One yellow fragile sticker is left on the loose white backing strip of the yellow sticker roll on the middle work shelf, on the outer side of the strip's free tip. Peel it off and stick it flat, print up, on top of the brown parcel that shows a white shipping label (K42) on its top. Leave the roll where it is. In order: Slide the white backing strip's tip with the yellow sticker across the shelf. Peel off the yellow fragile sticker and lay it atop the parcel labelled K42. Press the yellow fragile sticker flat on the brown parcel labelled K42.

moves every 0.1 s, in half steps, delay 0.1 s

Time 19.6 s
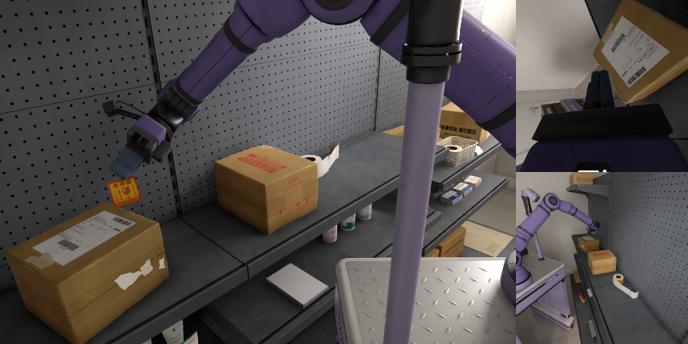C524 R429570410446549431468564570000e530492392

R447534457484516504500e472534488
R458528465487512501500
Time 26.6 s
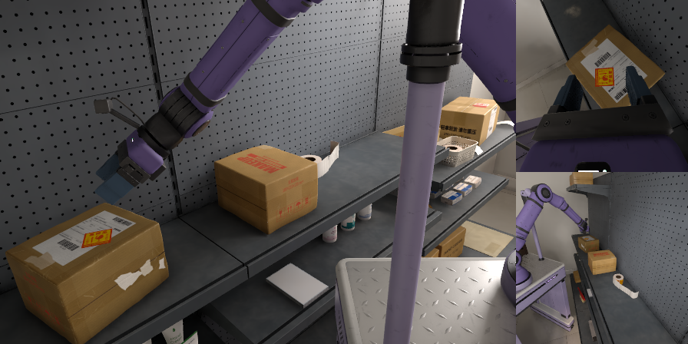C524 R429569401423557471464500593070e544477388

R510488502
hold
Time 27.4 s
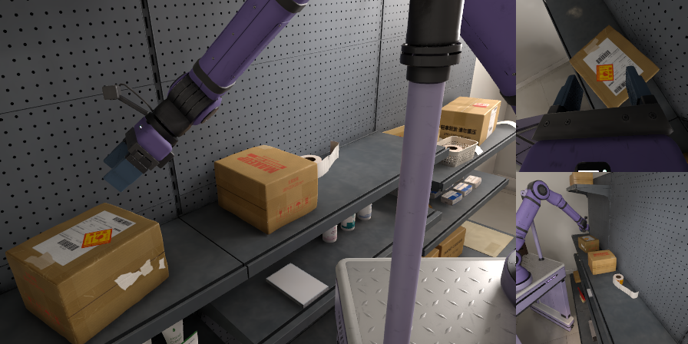C524 R432566402424558471464500593070e548474387

hold
hold
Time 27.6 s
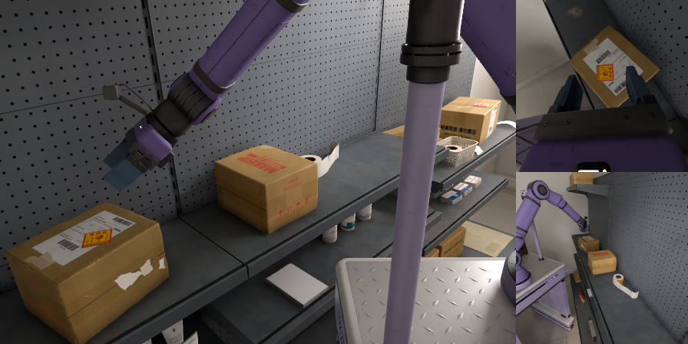C524 R432566402424558471464500593070e548474387

done
